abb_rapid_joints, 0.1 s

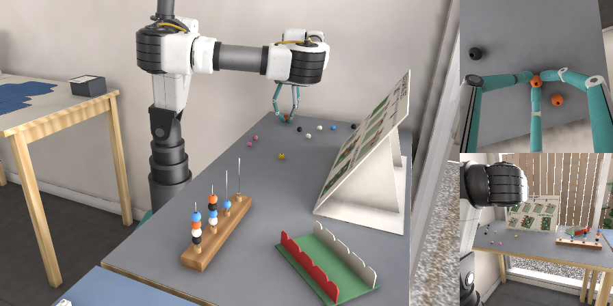R joints 94 2 -88 92 -94 91 155, 422 171 813, 0 1 -100, -42 91 1, 13, tips 0 -12 198, 11 6 199, -12 7 199. Torso joints 237. Base. Camera 421 -1143 1283, -15 89 -43, 99 16 0
MoveAbsJ [94.3,2.5,-88.3,91.9,-94.2,91.3,154.6], vmax, fine, tool0;
g_MoveTo 12.7;
Set_thumb [0.0,-11.8,198.4];
Set_index [10.7,6.1,198.6];
Set_middle [-12.4,6.8,198.8];
Set_torso [237.4];
Set_base [0.0,0.0,0.0];

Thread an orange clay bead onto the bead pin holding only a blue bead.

MoveAbsJ [94.6,2.5,-88.0,92.1,-93.9,91.6,154.7], vmax, fine, tool0;
g_MoveTo 0.4;
Set_thumb [0.0,-2.8,195.2];
Set_index [-0.6,-0.3,194.1];
Set_middle [0.8,-0.5,193.6];
